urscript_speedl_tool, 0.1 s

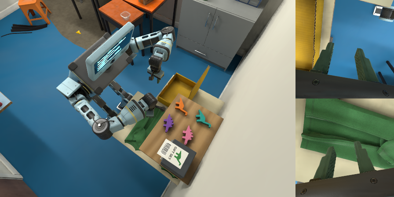R -16 1087 445, 0 100 0, -5 0 -100, 35. L 23 1035 693, 0 100 0, -80 0 59, 40. Base. Camera 1936, -3 89 46, 100 3 0

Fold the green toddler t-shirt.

speedl(in_tool([0.038, -0.067, 0.018, 0.00, -0.01, 0.58]), a=5) # right
rq_move(174) # right
speedl(in_tool([0.000, 0.000, 0.000, 0.00, 0.00, 0.00]), a=5) # left
rq_move(162) # left
set_base([0.000, 0.000, 0.00])
